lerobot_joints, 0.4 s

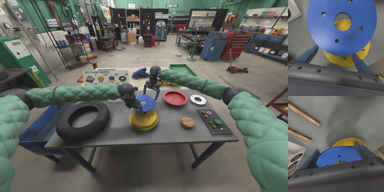R joints 75 35 -78 95 -86 91 -81, 780 -85 909, -22 18 -96, -65 -76 0, 110. L joints 79 41 -90 126 -113 78 47, 636 36 909, 22 -18 -96, -64 -77 0, 110. Torso joints 657. Base. Camera 151 -4 1427, 77 -4 -63, -5 -100 0
{"right_j1.pos": 74.8, "right_j2.pos": 35.3, "right_j3.pos": -78.3, "right_j4.pos": 94.9, "right_j5.pos": -86.2, "right_j6.pos": 91.1, "right_j7.pos": -81.1, "right_grip.pos": 100, "left_j1.pos": 79.5, "left_j2.pos": 40.8, "left_j3.pos": -89.8, "left_j4.pos": 125.6, "left_j5.pos": -113.2, "left_j6.pos": 77.7, "left_j7.pos": 46.6, "left_grip.pos": 100, "t1.pos": 656.9, "forward.pos": 0.0, "left.pos": 0.0, "turn_left.pos": 0.0}

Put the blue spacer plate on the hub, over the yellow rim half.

{"right_j1.pos": 72.8, "right_j2.pos": 38.4, "right_j3.pos": -78.2, "right_j4.pos": 104.1, "right_j5.pos": -85.6, "right_j6.pos": 89.7, "right_j7.pos": -76.0, "right_grip.pos": 100, "left_j1.pos": 77.9, "left_j2.pos": 41.8, "left_j3.pos": -90.4, "left_j4.pos": 132.6, "left_j5.pos": -117.2, "left_j6.pos": 78.7, "left_j7.pos": 52.7, "left_grip.pos": 100, "t1.pos": 656.1, "forward.pos": 0.0, "left.pos": 0.0, "turn_left.pos": 0.0}
